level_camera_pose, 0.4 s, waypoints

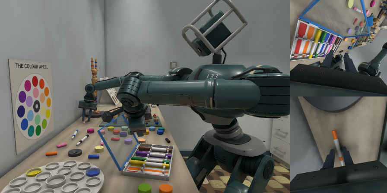R -387 315 1224, -17 99 -2, 98 17 7, 26. L -17 193 638, 9 68 73, -11 -72 68, 34. Base. Camera 331, 0 13 99, 100 -1 0
R403579556483599498598517507026 L496548409509568573489428568034 B500500500

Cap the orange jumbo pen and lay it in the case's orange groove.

R403579556483599498598517507000
